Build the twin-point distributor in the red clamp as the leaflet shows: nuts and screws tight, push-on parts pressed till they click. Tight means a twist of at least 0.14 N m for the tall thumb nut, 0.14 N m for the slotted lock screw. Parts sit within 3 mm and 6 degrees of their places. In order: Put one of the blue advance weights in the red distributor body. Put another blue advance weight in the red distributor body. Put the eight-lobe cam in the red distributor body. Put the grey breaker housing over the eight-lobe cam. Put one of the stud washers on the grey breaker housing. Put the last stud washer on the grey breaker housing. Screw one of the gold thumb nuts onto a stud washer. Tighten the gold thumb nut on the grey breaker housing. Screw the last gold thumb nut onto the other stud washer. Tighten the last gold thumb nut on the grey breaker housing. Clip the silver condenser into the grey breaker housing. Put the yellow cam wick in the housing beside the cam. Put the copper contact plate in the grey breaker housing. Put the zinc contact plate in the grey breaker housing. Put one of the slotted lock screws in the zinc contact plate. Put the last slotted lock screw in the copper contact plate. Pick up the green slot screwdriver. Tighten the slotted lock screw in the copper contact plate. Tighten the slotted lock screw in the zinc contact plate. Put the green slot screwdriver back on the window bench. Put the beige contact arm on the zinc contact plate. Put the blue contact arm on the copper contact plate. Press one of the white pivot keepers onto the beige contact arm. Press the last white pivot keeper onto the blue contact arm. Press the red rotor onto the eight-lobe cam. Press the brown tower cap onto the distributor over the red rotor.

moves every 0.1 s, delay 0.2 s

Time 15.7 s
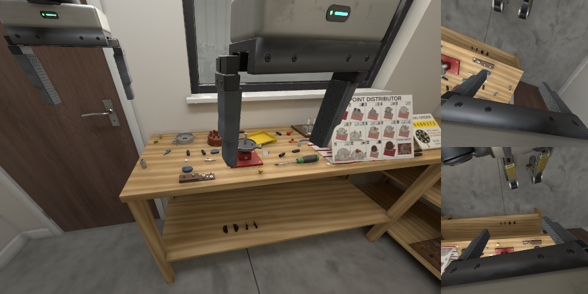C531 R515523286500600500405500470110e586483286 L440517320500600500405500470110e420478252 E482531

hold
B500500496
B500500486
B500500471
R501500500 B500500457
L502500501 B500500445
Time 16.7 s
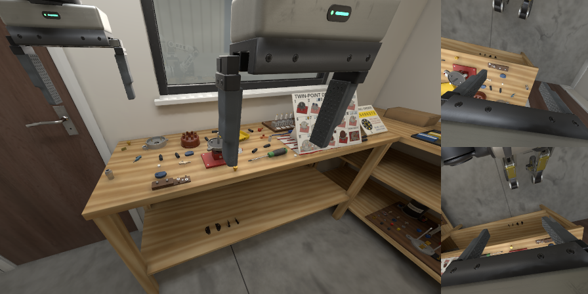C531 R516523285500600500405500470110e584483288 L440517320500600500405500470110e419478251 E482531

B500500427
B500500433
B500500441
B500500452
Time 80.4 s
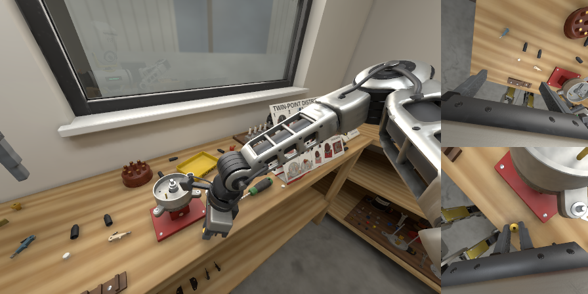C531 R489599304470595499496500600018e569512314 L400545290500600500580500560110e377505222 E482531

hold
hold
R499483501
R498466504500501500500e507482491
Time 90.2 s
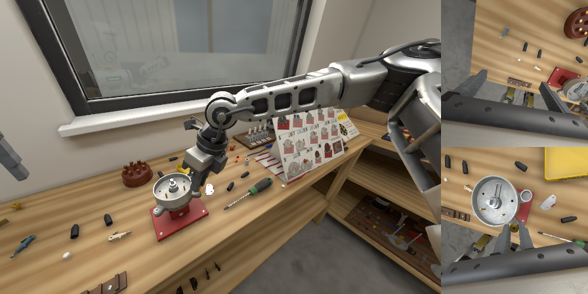C531 R483573321470595502559517579019e570506312 L400545290500600500580500560110e377505223 E482531

R499501500482554502500
R499501500482554502500
R499501500482554502500e495487494
R499501500483554502500
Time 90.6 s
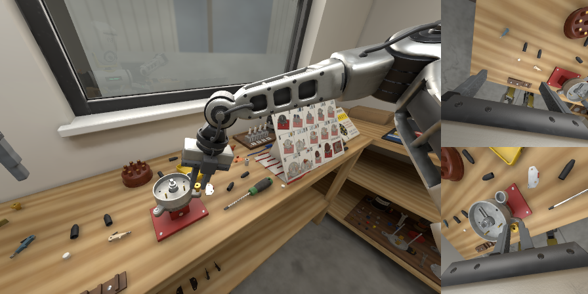C531 R483573321470595501595529508019e568502310 L400545290500600500580500560110e377505223 E482531

R498501500483554501500
R498501500483553501500
R498502500483553501500
R498502500484550501500
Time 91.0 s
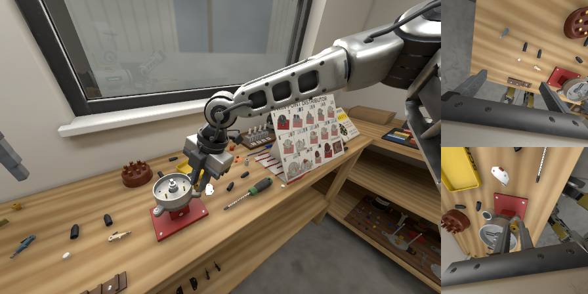C531 R483573321470595501570523432019e566496307 L400545290500600500580500560110e377505223 E482531

R498502501490532501500
R498502501496512500500
R498502501499502500500
hold
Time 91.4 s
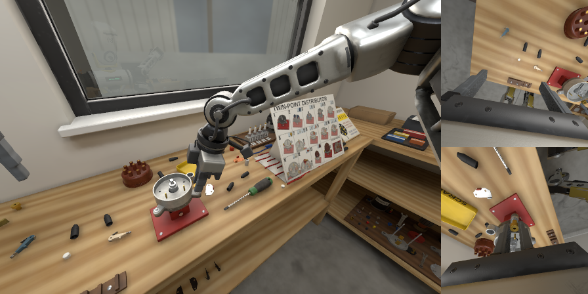C531 R483573321470595501521508403018e564491305 L400545290500600500580500560110e377505223 E482531

R498502501501500501510
R498502501501500501507
R500502500501496500500
R501500499507478500500
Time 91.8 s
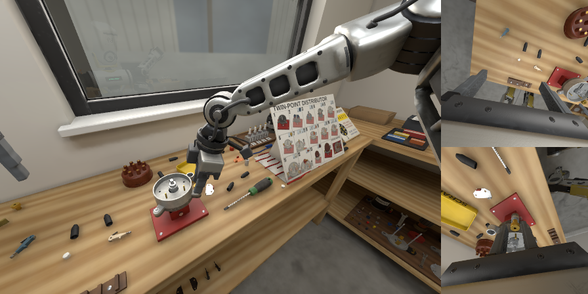C531 R483573321469595501520508402028e563491304 L400545290500600500580500560110e377505223 E482531

R500500499513458500500
R500500500517448499500
R500500501517446499500
R500500500517446499500e506512506
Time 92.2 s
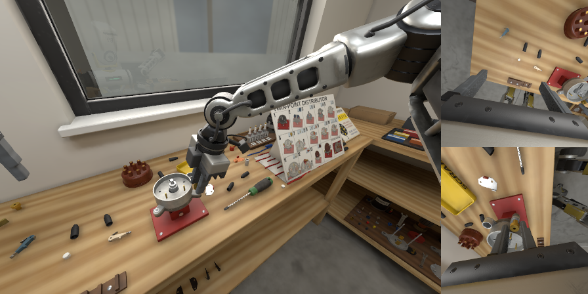C531 R483574320469595501557519420025e565494306 L400545290500600500580500560110e377505223 E482531

R500500500517447500500
R500500500517447500500
R500500500517446500500
R500501500517446499500
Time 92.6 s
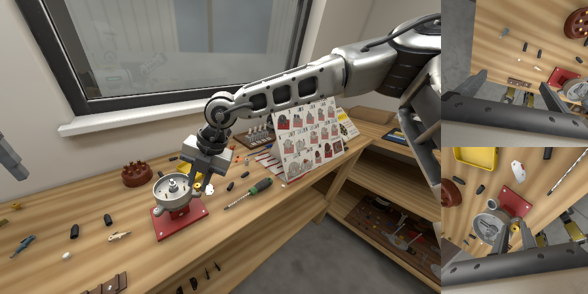C531 R483573320469595501595531489025e568499309 L400545290501600500580500560110e378505223 E482531

R500500500518447499500e503509504
R500500500517447500500
R500500500517446500500
R500501500517446499500e502508503
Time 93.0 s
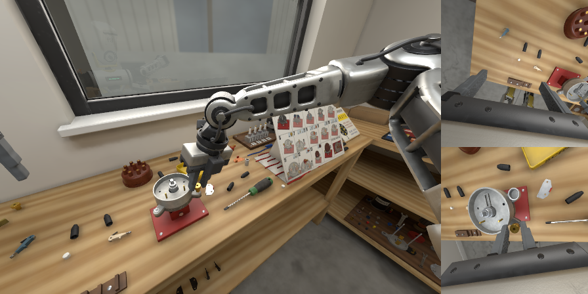C531 R483573321470595501572522566025e569505311 L400545290500600500580500560110e378505223 E482531

R500500500517446499500
R500500500517446500500
R500500500517447500500
R500500500517447499500e501506502
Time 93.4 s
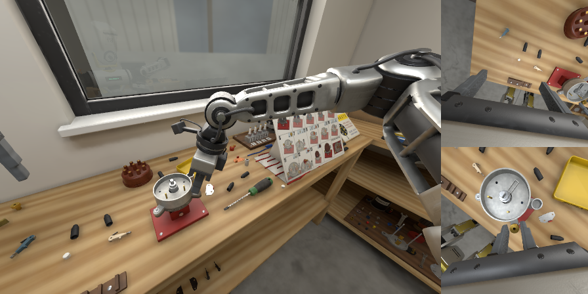C531 R483574321470595501503500600025e570509313 L400545290500600500580500560110e378505223 E482531

R500500500517446499500
R500500500517446500500
R500500500517446500500e501507502
R500500500517446500500
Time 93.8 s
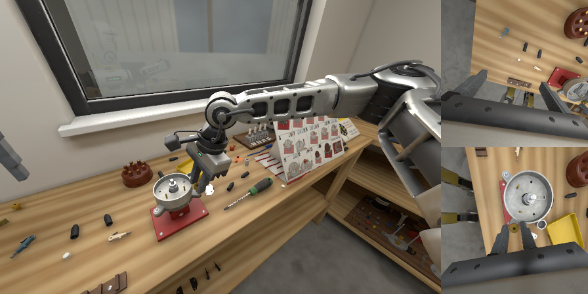C531 R483573321470595501432478570025e571513314 L400545290501600500580500560110e378505223 E482531

R500500500517446499500
R500501500517447499500e501504501
R500500500518447500500
R500500500517446500500
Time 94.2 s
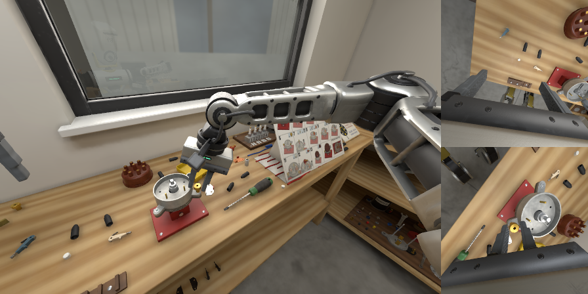C531 R483574321470595501405470495025e572517315 L400545290500600500580500560110e377505222 E482531

R500500500516450499500
R500500500510468499500
R500500500504488500500
R500500500501498500500
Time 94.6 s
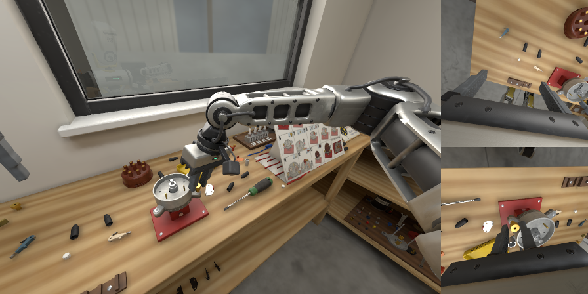C531 R483574320469595501434480427025e572519315 L400545290500600500580500560110e377505222 E482531

R500500500500500500476
hold
hold
hold
